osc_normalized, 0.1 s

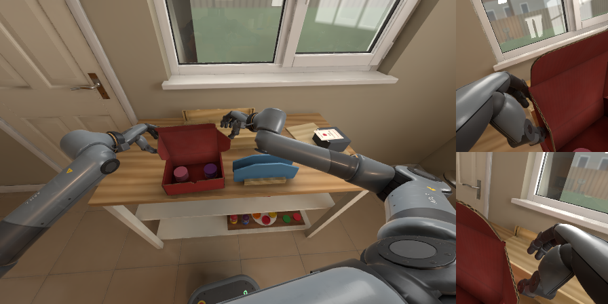R 625 -126 179, 26 46 -85, 95 4 31, 48, tips 17 14 124, 26 79 125, 6 79 125, -15 79 121. L 611 142 177, 20 -47 -86, -90 25 -35, 48, tips 17 -15 123, 27 -79 124, 6 -79 124, -15 -79 121. Base. Camera 129 -18 566, 69 -16 -71, -22 -97 0

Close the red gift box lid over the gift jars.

[-0.010, 0.002, 0.001, 0.000, 0.000, 0.000, 0.00, 0.000, 0.000, 0.000, 0.000, 0.000, 0.000, 0.000, 0.000, 0.000, 0.000, 0.000, 0.000, 0.000, 0.000, 0.000, 0.000, 0.000, 0.000, 0.01, 0.000, 0.000, 0.000, 0.000, 0.000, 0.000, 0.000, 0.000, 0.000, 0.000, 0.000, 0.000, 0.000, 0.000, 0.000]
